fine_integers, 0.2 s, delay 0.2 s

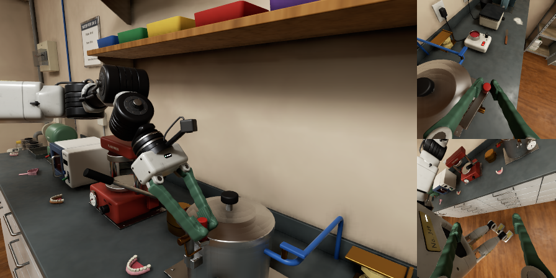R 337 -194 1274, 8 67 -74, 70 -57 -44, 124. L 806 31 1111, 58 -36 -73, -54 -84 -1, 16. Camera 812 -374 1358, 0 98 -21, 100 0 1
33737,-19446,127424,-22872,-8890,-4462,12400,80630,3095,111090,26365,-7728,10457,1650

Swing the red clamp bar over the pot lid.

33464,-19481,127494,-22868,-8903,-4487,12400,77412,2427,111110,24054,-11536,9340,16
